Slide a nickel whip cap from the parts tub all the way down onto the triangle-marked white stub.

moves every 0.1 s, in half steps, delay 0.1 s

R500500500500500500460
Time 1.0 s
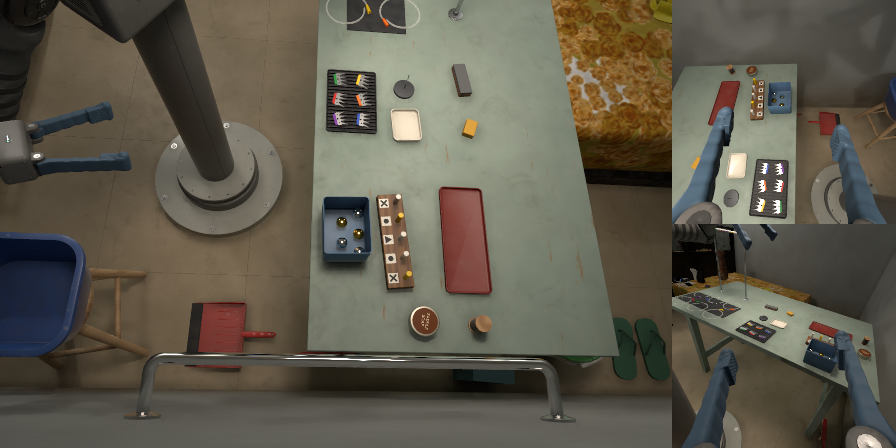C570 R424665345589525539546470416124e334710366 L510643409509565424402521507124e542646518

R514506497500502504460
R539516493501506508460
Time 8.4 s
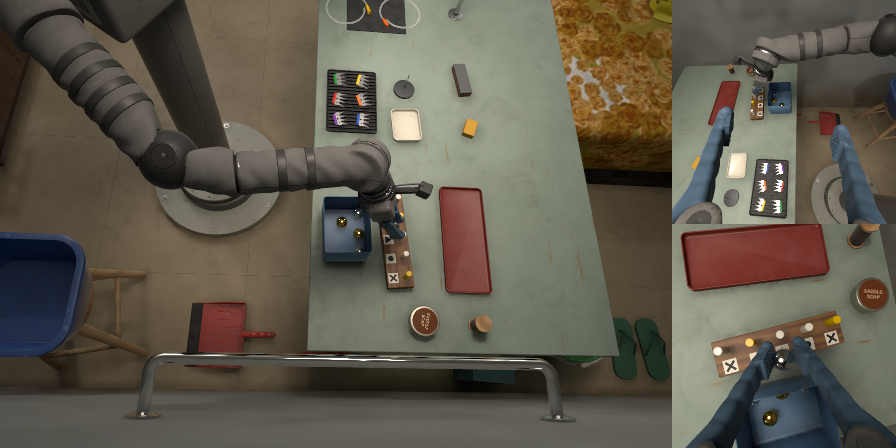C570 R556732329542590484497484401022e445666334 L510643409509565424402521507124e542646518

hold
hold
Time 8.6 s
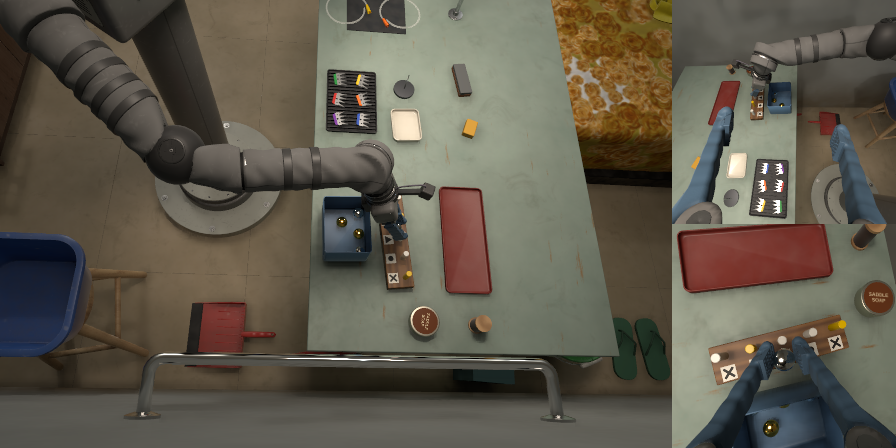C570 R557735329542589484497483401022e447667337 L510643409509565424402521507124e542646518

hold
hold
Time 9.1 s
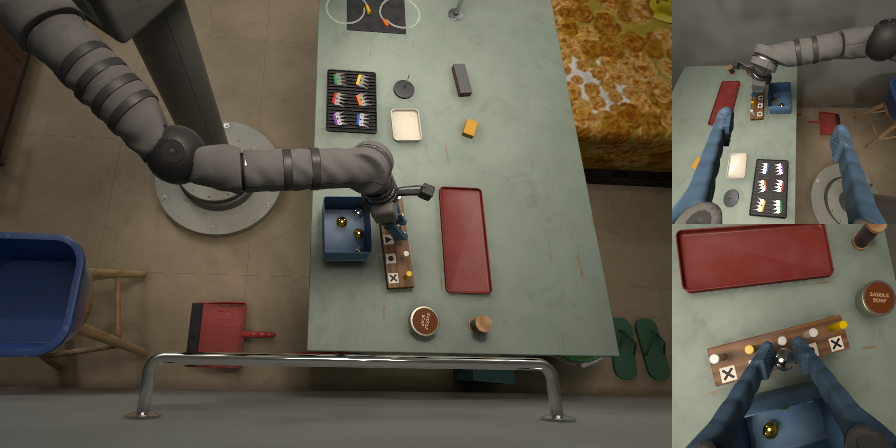C570 R558735329542589484497483401022e447667338 L510643409509565424402521507124e542646518

R533508493
R520510496
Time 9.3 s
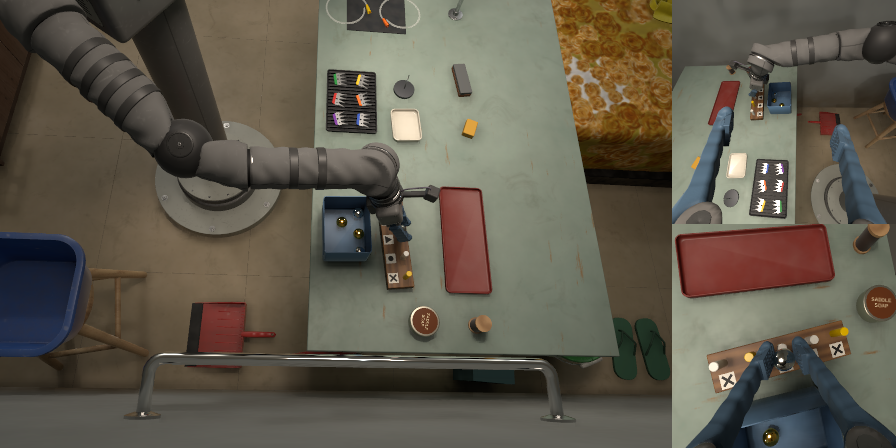C570 R561735329542589484498483401022e451667341 L510643409509565424402521507124e542646518

R510512497
R504512498
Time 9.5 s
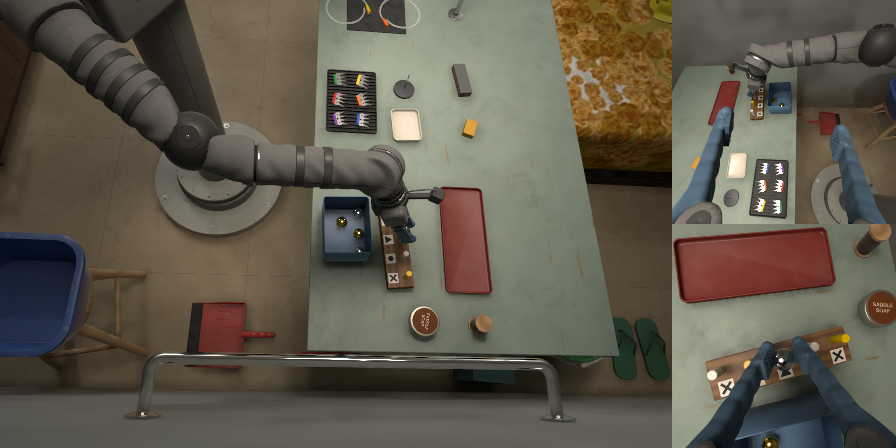C570 R563736328542589484497483401022e453667344 L510643409509565424402521507124e542646518

R500512498
R500512500
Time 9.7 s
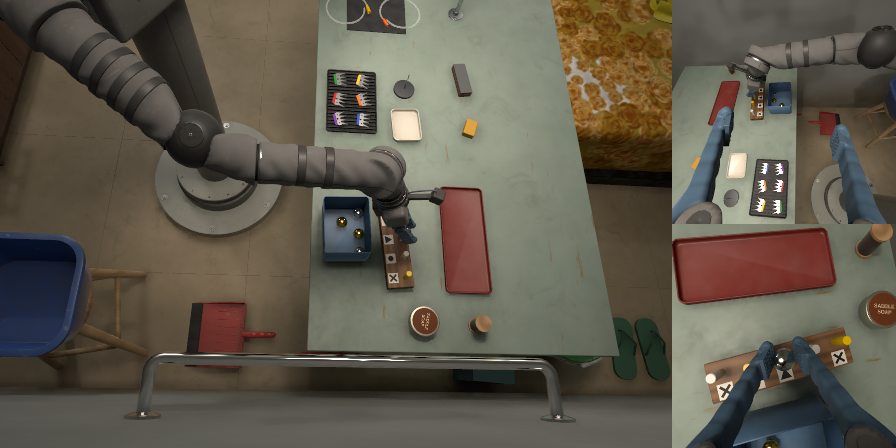C570 R564737328542589484497483401022e454667345 L510643409509565424402521507124e542646518

R500512500
R500514500
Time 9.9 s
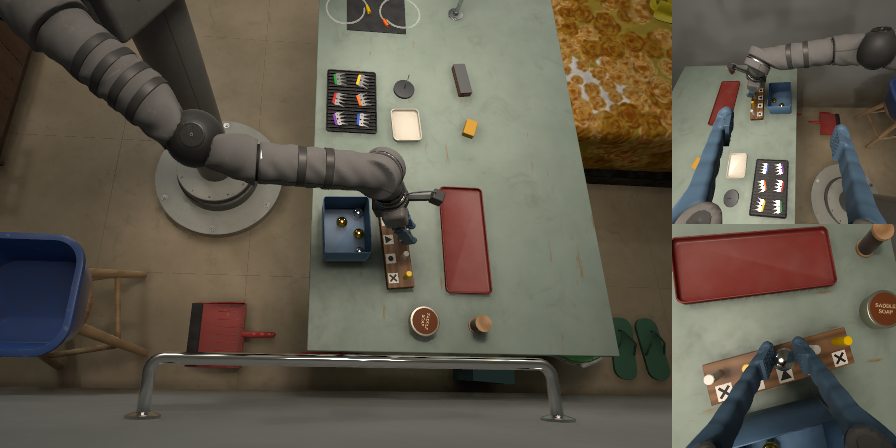C570 R564738328542589484497483401022e454667346 L510643409509565424402521507124e542646518

R500516500
R500516502
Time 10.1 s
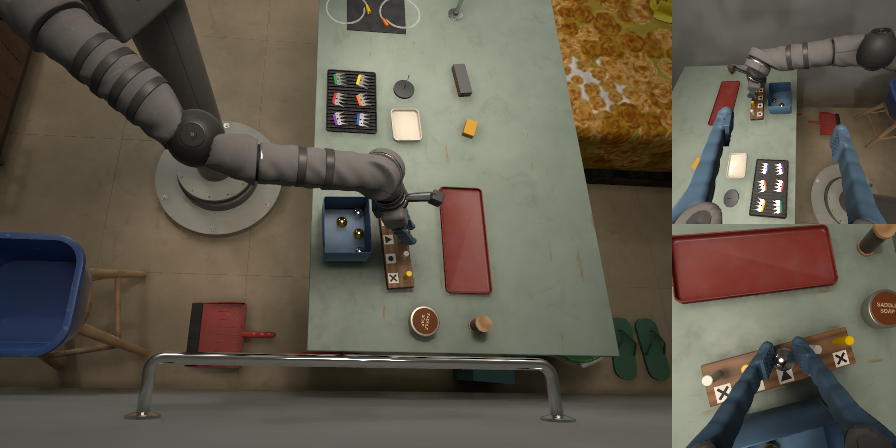C570 R564740328542589484497483401022e454668346 L510643409509565424402521507124e542646518

R500516502
R500512500
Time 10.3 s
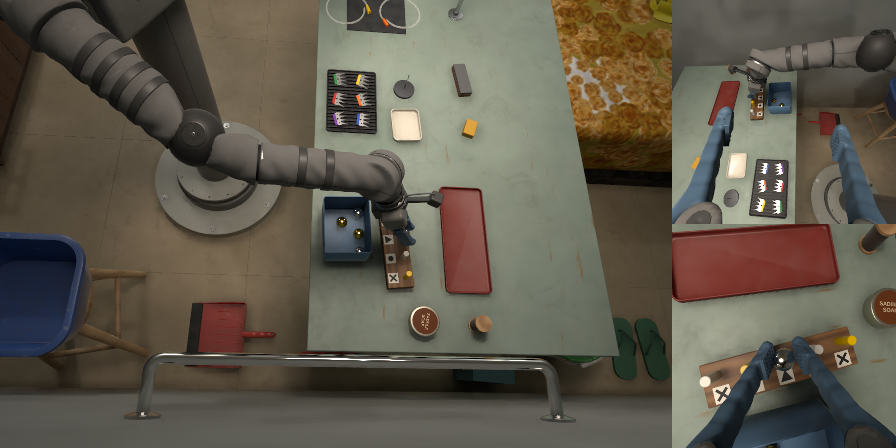C570 R563741328542589484497483401022e454668347 L510643409509565424402521507124e542646518

R500510500
R500506500
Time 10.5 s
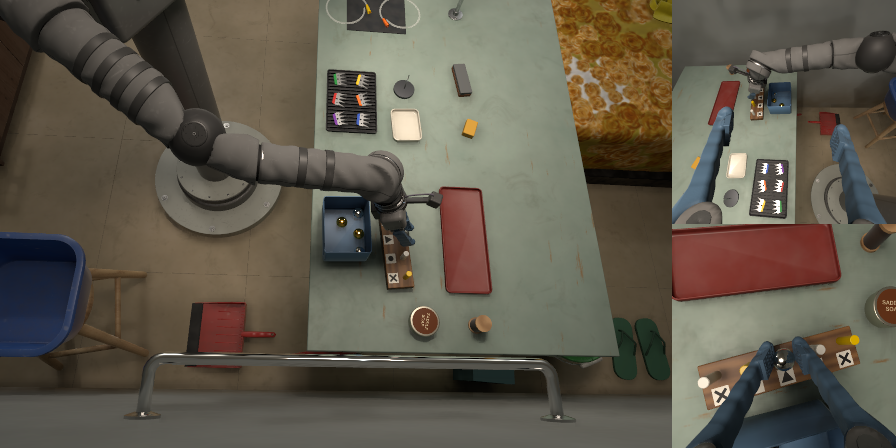C570 R563742328542589484497483401022e454669347 L510643409509565424402521507124e542646518

hold
hold
R500506500500500500519
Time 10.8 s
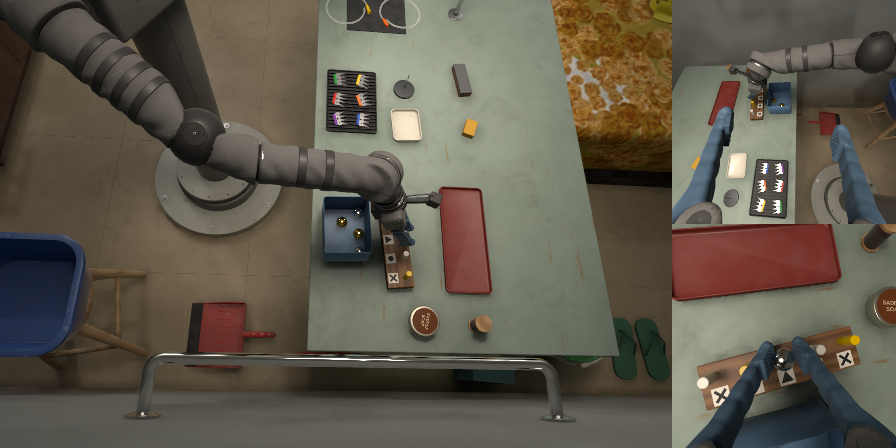C570 R564742328542589483497483402022e454669347 L510642410509565424402521507124e542646518

hold
hold
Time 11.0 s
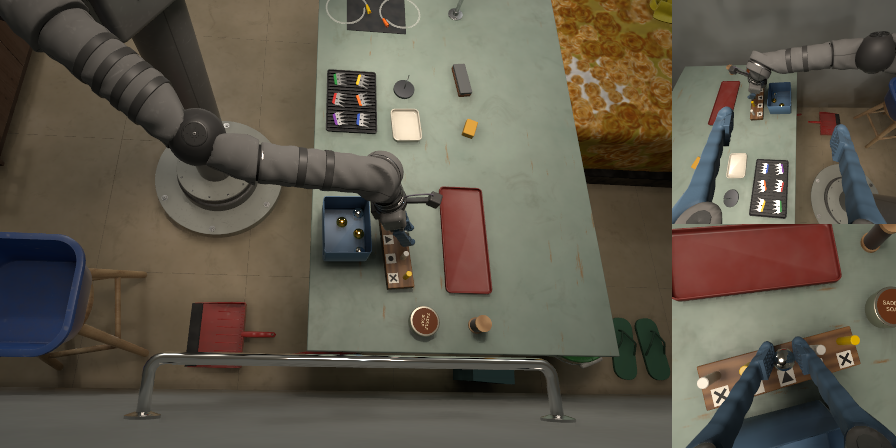C570 R564742328542589483497483402023e454669347 L510643410509565424402521507124e542646518

R500502500
hold
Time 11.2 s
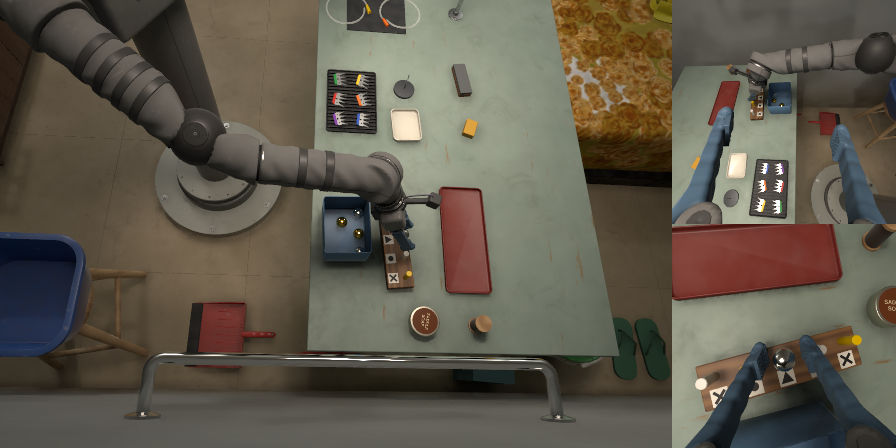C570 R564743328542589483497483401041e454669347 L510643410509565424402521507124e542646518

hold
R500490500
R500472502
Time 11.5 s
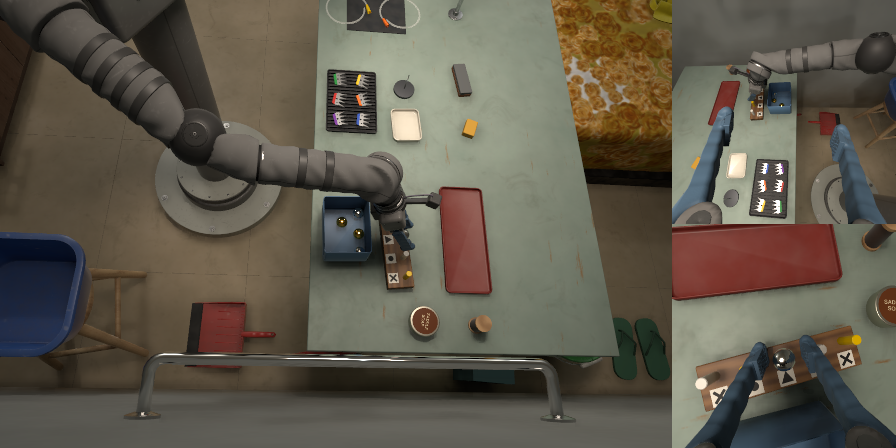C570 R563743328542589483497483401041e454669347 L510643409509565424402521507124e542646518

R499448506
R497424508500502498500
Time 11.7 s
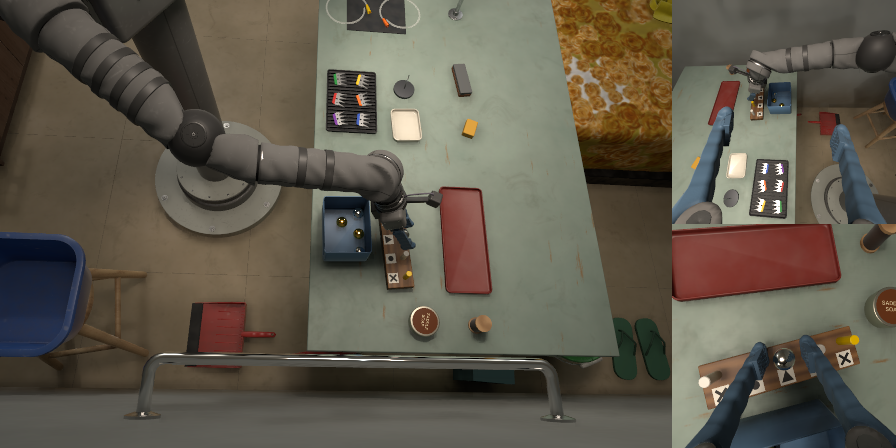C570 R563739328542589483497483402041e454668346 L510643409509565424402521507124e542646518

R483406513503508492529
R458392516507516485500
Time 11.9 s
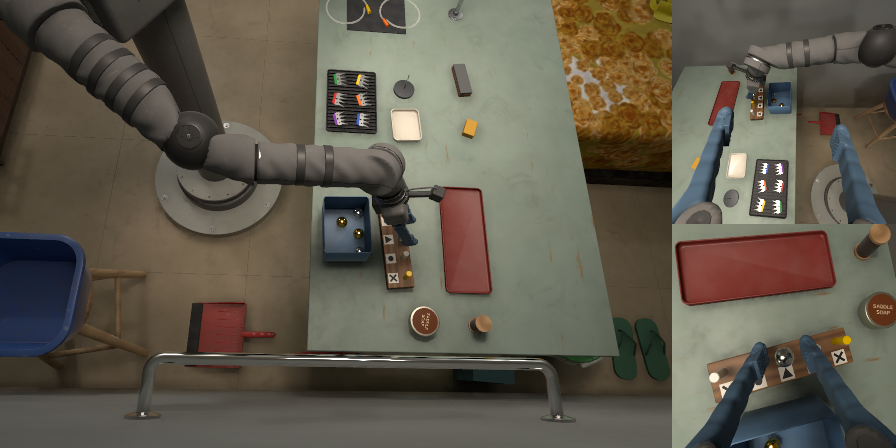C570 R563734329543589483497483402041e453667344 L510643410509565424402521507124e542646518

R436392521510524479500e413468398
R424400523512528477500e406472405
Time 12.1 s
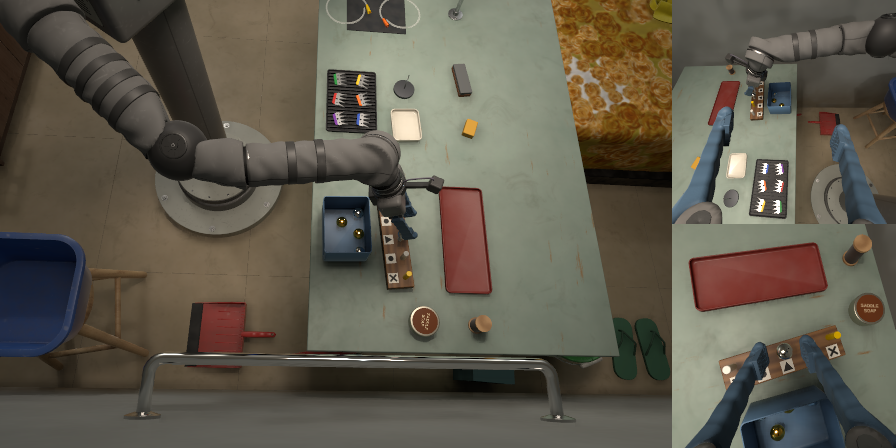C570 R559723331548586482489485402041e445663333 L510643409509565424402521507124e542646518

R430418522512526477500
R444438517510520483500
